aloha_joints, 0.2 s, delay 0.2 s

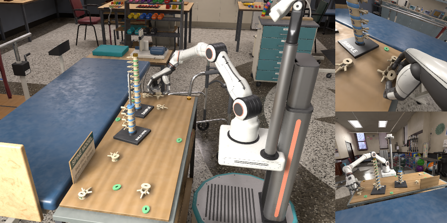R joints 50 47 68 24 79 -93, 611 -392 25, -4 34 -94, 99 14 1, 31, tips 23 31 157, 23 103 158, 9 62 105, -14 57 94, -30 56 85. Torso joints 357. Base. Camera 225 1431 903, 15 -87 -48, -98 -18 0
[0.876, 0.817, 1.191, 0.413, 1.376, -1.628, 0.22, 0.023, 0.031, 0.157, 0.023, 0.103, 0.158, 0.009, 0.062, 0.105, -0.014, 0.057, 0.094, -0.030, 0.056, 0.085, 0.357, 0.000, 0.000, 0.000]

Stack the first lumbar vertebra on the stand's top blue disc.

[0.876, 0.825, 1.194, 0.423, 1.365, -1.634, 0.16, 0.024, 0.036, 0.155, 0.024, 0.095, 0.157, 0.009, 0.062, 0.105, -0.014, 0.057, 0.094, -0.030, 0.056, 0.084, 0.357, 0.000, 0.000, 0.000]
